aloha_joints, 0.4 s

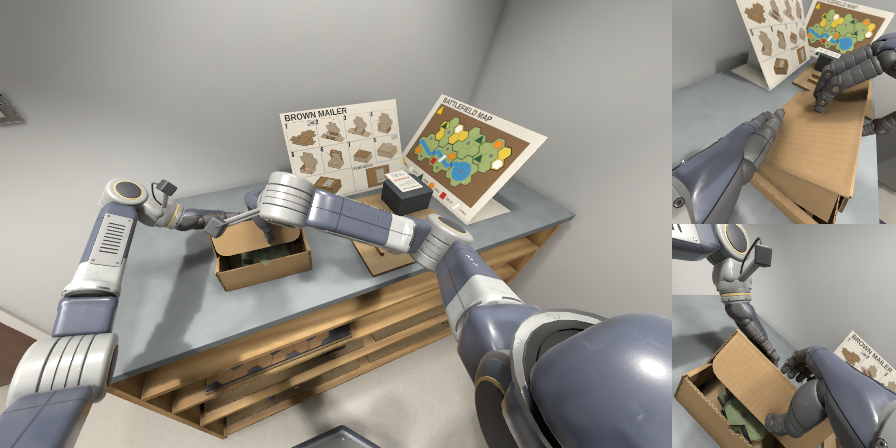R joints 19 72 -67 101 32 -86 53, 552 -5 995, 25 6 -97, 94 21 25, 61, tips 15 8 124, 21 85 125, 4 84 125, -13 85 122, -28 87 109. L joints 14 66 -31 42 75 -95 -10, 587 77 920, -56 -41 -73, -73 66 19, 30, tips 56 -104 74, 27 -144 96, 4 -154 102, -17 -145 98, -40 -122 85. Torso joints 513. Base. Head -19 43. Camera 112 -27 1380, 69 -25 -68, -33 -94 0
[0.250, 1.158, -0.536, 0.737, 1.303, -1.657, -0.167, 0.31, 0.056, -0.104, 0.074, 0.027, -0.144, 0.096, 0.004, -0.154, 0.102, -0.017, -0.145, 0.098, -0.040, -0.122, 0.085, 0.334, 1.265, -1.165, 1.758, 0.551, -1.500, 0.927, 0.64, 0.015, 0.008, 0.124, 0.021, 0.085, 0.125, 0.004, 0.084, 0.125, -0.013, 0.085, 0.122, -0.028, 0.087, 0.109, 0.513, 0.000, 0.000, 0.000, -0.340, 0.746]

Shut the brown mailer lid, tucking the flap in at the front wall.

[0.249, 1.159, -0.536, 0.736, 1.303, -1.658, -0.167, 0.31, 0.055, -0.104, 0.075, 0.027, -0.143, 0.097, 0.004, -0.154, 0.101, -0.018, -0.144, 0.098, -0.040, -0.123, 0.085, 0.335, 1.260, -1.169, 1.751, 0.543, -1.489, 0.925, 0.61, 0.015, 0.010, 0.125, 0.021, 0.085, 0.125, 0.004, 0.085, 0.125, -0.013, 0.083, 0.122, -0.028, 0.085, 0.109, 0.513, 0.000, 0.000, 0.000, -0.338, 0.746]
